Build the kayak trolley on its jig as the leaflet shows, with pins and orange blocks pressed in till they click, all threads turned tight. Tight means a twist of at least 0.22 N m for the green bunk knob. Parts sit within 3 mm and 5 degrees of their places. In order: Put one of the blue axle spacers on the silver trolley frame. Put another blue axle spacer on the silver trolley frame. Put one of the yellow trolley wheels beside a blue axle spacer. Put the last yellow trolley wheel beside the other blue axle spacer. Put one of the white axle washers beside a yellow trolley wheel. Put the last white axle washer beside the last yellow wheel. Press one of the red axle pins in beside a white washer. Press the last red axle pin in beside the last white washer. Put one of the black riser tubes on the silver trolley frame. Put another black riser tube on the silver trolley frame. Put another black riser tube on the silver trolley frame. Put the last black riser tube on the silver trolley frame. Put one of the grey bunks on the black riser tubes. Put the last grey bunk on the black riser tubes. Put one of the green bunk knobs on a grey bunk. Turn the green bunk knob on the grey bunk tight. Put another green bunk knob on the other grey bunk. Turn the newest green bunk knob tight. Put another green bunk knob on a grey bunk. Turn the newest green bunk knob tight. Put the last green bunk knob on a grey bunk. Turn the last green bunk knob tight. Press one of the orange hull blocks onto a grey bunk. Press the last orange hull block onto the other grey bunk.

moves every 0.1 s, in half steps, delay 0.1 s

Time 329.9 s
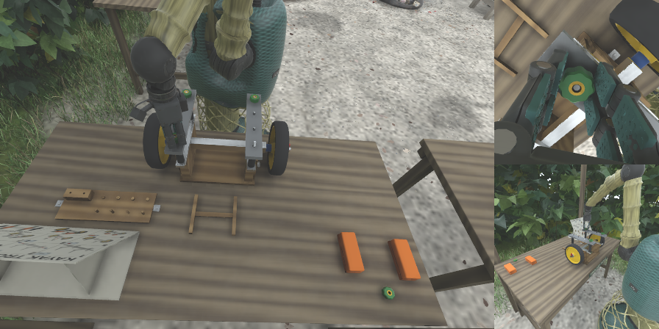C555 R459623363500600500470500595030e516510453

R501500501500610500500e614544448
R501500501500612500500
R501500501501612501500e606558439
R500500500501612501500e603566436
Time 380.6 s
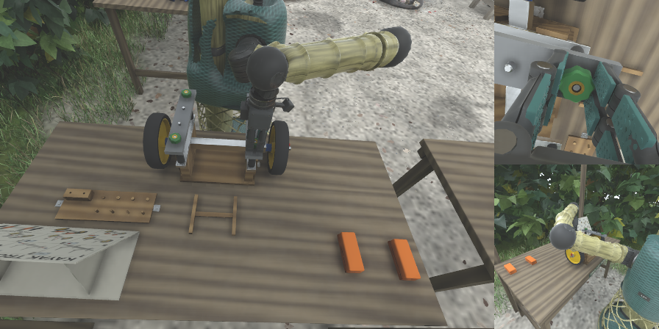C555 R517622362499600500473500404030e618588423

R499502499499610501500
R499502499499594501500e501528484
R500502500497574500500e499476516
R500502500497544500500e499466521
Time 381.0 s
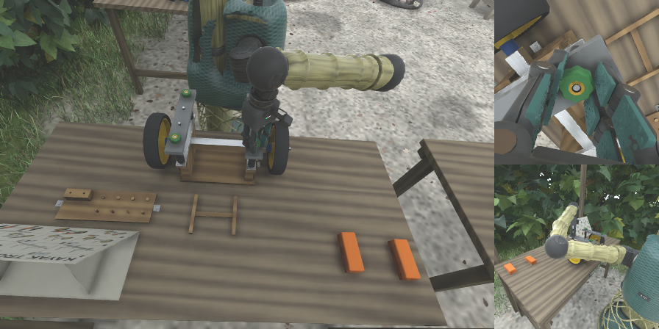C555 R517622362499600501416499446030e619593419

hold
R500502500500508500500
hold
hold
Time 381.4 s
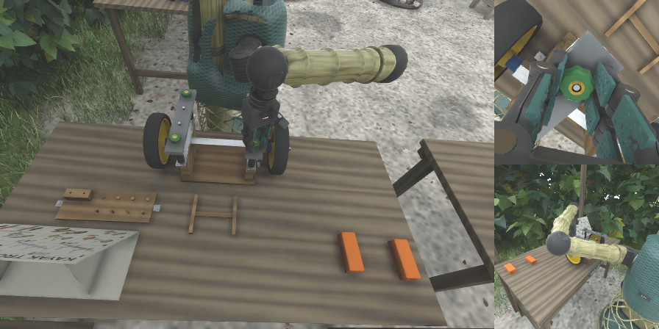C555 R517622362499600500410499456030e619591421

R500502500500504500517
hold
hold
hold
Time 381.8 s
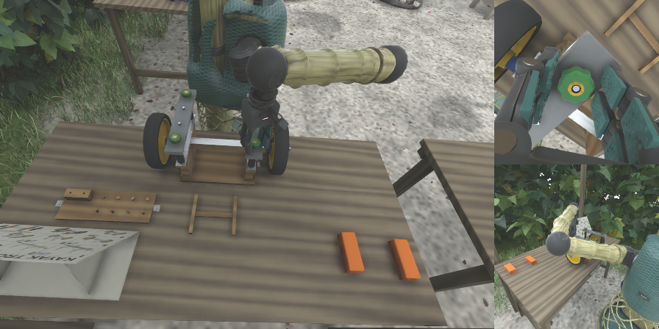C555 R517623361499600500409499458047e619591420

hold
hold
R500496500e499484510
R499490501e496468518
R500480503e493460521
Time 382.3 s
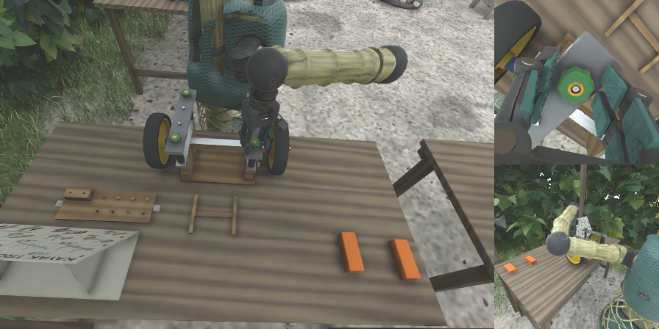C555 R517622361499600500409499458047e618588422

R501474501e493456524
R511476494500494500500e492446534
R525480489500484500515e493442547
R545490480500472500500e501462547
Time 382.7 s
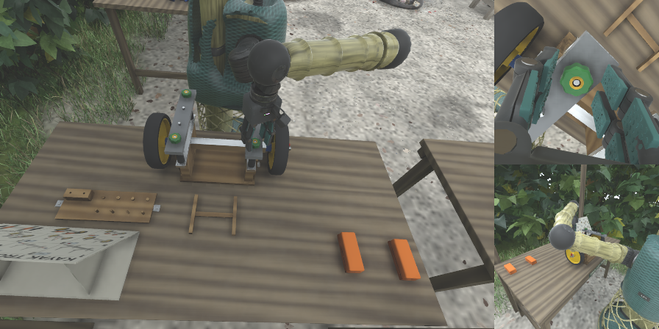C555 R518618360499600500411499455047e617577429

R564502470499462501500e510486541
R585518457499450501500e516500541
R600528450500438500500e516502538
R609532448500434500500e513502533
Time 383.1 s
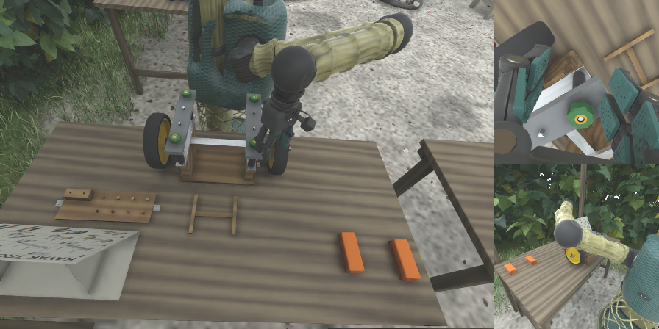C555 R534620352498600500430499428062e619576438

R610534446500434500500e511502528
R612534445499432499500e509504520
R612534445499432499500e506504511
R612534445500432497500e501502504
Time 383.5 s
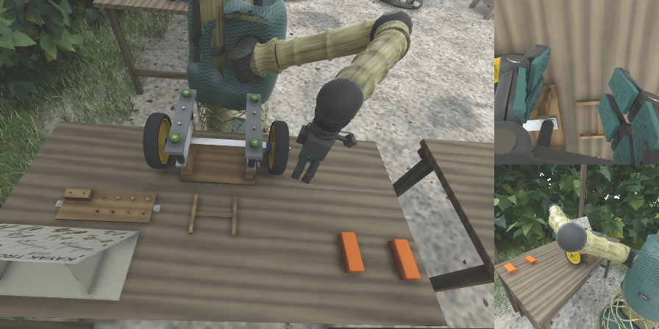C555 R557627340498600500474500403062e622577443

R612536445500432497500e500502497
R610534443499432499500e500504492
R610534443499432499500e499508484
R610536443499432499500e497510477
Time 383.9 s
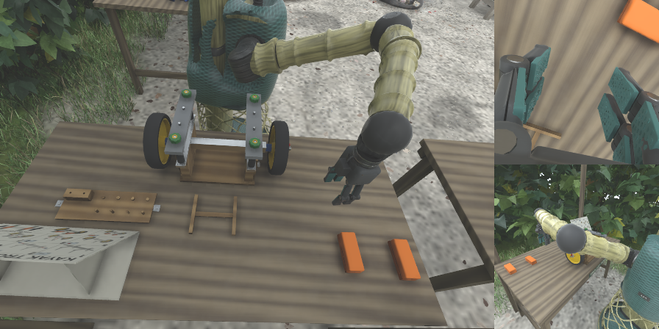C555 R582635327498600500525501403062e622578441

R610536443500432497500e496512470
R612534445500432497500e494514466
R609534445499432499500e493518459
R610534443499432499500e490522453
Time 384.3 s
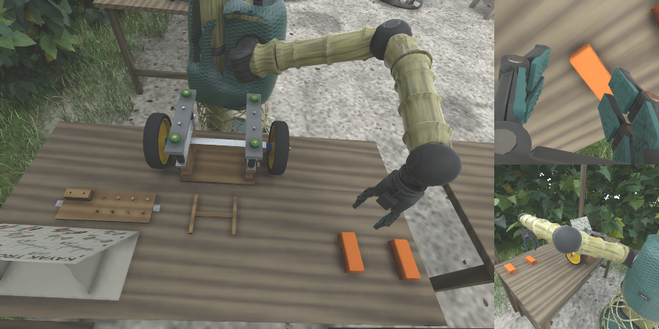C555 R606643314498600500569502428062e621582433

R607536443500432497500e487526445
R603536448500436497500e487530445
R593536452497442497500e487530445
R576536460497452497500e489532452
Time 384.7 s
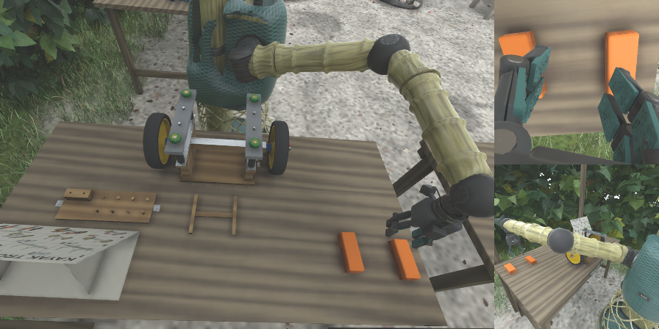C555 R629650302498600500595502469062e618589421

R559536469500462497500e490536456
R540538477500474497500
R524540484499484499500
R510536493499492499500
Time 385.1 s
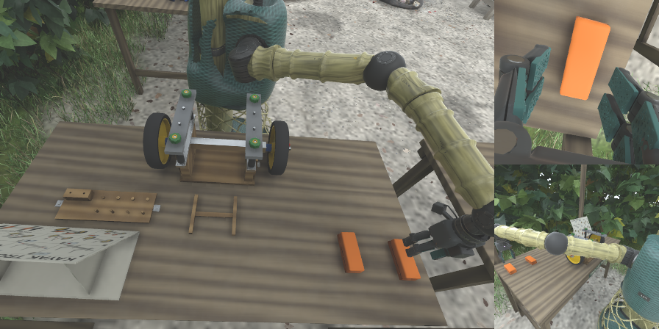C555 R641659296498600500600502495062e616595413

R503530500
R500520500
R499512501
hold
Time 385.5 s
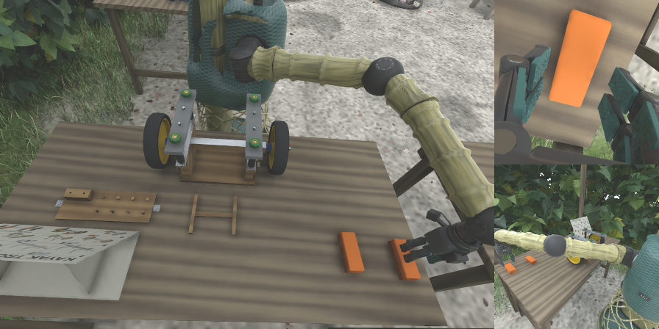C555 R642665295499600500600501497062e617597413

R499500501
hold
hold
R500504500
R500510500
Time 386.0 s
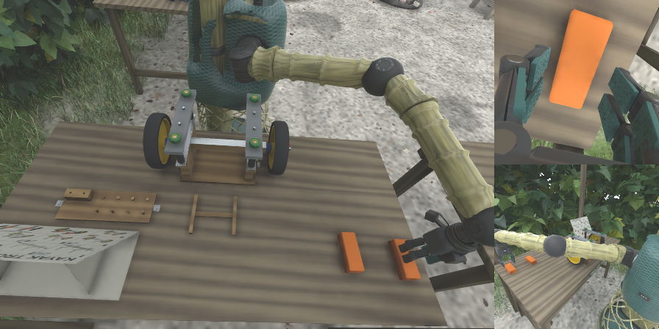C555 R642666295499600499600501497062e617598413

R499520501
R500528503e507518501
R500534503e507520501
R501538501e506520497
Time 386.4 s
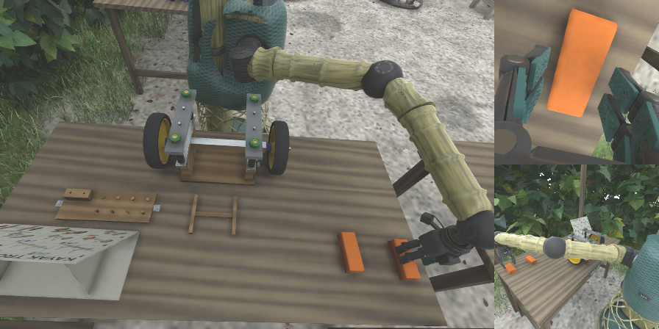C555 R642673295499600500600501497062e618601413

R500534500e503516497
R499528501e504514499
R499522501e503510500
R500516503e503508500
